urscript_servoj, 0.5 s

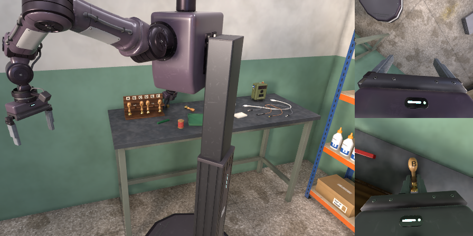R joints 2 50 -6 63 -42 -24 -117, 468 -563 22, 37 -11 -92, -29 -96 0, 15. L joints -14 113 -3 111 -64 14 117, 383 446 283, 0 0 -100, 0 100 0, 110. Torso joints 870. Base. Camera -372 871 684, 42 -81 -42, -88 -47 2
servoj([0.0275, 0.8802, -0.0962, 1.0941, -0.7315, -0.4258, -2.0437]) # right
rq_move(221) # right
servoj([-0.2523, 1.9747, -0.0569, 1.9394, -1.1250, 0.2501, 2.0366]) # left
rq_move(0) # left
set_torso([0.870])
set_base([0.000, 0.000, 0.0000])

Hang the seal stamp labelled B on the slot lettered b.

servoj([-0.3417, 0.9242, 0.1191, 1.4036, -0.7113, -0.4922, -1.8221]) # right
rq_move(255) # right
servoj([-0.2539, 1.9745, -0.0562, 1.9387, -1.1244, 0.2500, 2.0364]) # left
set_base([0.000, 0.000, 0.0001])
